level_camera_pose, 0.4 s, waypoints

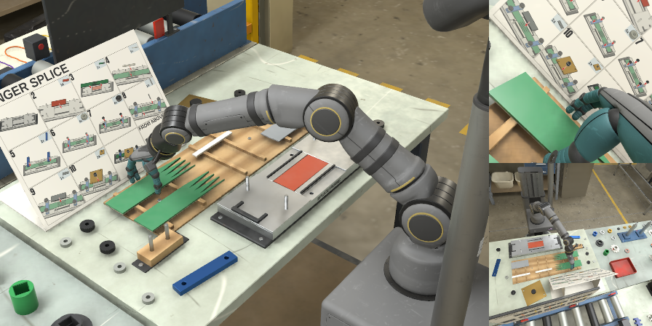R -240 929 1232, 0 100 0, -77 0 64, 60, tips 13 3 105, 20 76 106, 5 75 105. Base. Camera 953, -1 58 81, 100 2 0
R440732558500600500423500564060t500500500i500500500m500500500 B500500500

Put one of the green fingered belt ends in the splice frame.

R440734558500600500423500564039t500502500i500495500m500496500
